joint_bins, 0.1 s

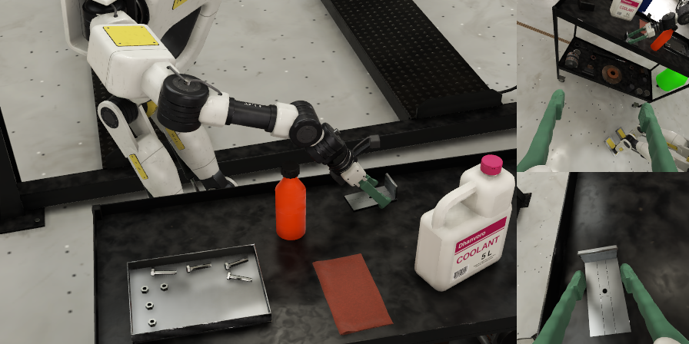R joints 107 29 -103 71 -36 5 -96, 757 -138 970, 38 48 -79, 78 -63 0, 60. L joints 77 109 -44 117 -49 42 -91, 430 484 1250, 44 -60 -66, -66 -72 22, 124. Torso joints 507. Camera 1349 -1566 2253, -43 65 -62, 85 53 -3

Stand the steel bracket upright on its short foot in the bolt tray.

128 128 128 129 128 128 128 40 128 128 128 128 128 128 128 255 128
